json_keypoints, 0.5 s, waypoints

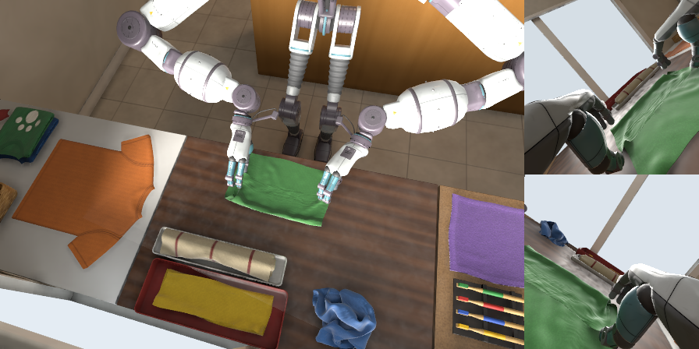R 661 -143 824, 43 0 -90, 90 0 43, 61, tips 21 17 153, 30 98 155, 6 98 155. L 649 154 828, 50 -8 -86, -79 35 -50, 60, tips 21 -18 153, 30 -98 155, 6 -98 154. Base. Camera 1101 118 1812, -42 -17 -89, -26 96 -7
{"right": {"points": [609.4, -142.5, 932.7, 624.3, -143.1, 807.0, 697.2, -142.7, 841.5], "thumb": [21.0, 17.3, 153.2], "index": [29.7, 98.5, 154.7], "middle": [5.7, 98.3, 154.6]}, "left": {"points": [588.5, 164.0, 930.9, 617.4, 168.2, 807.9, 680.8, 140.2, 847.8], "thumb": [21.2, -17.8, 153.2], "index": [29.8, -98.1, 154.7], "middle": [5.9, -98.3, 154.3]}, "base": [0.0, 0.0, 0.000]}

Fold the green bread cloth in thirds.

{"right": {"points": [564.7, -154.9, 946.3, 535.2, -155.1, 823.4, 614.9, -154.7, 830.2], "thumb": [21.0, 18.0, 153.2], "middle": [5.5, 98.7, 154.5]}, "left": {"points": [565.0, 138.8, 948.5, 537.0, 139.4, 825.1, 616.6, 138.0, 833.0], "thumb": [21.4, -17.2, 153.4], "middle": [5.9, -98.5, 154.0]}, "base": [-0.1, 0.0, 0.000]}
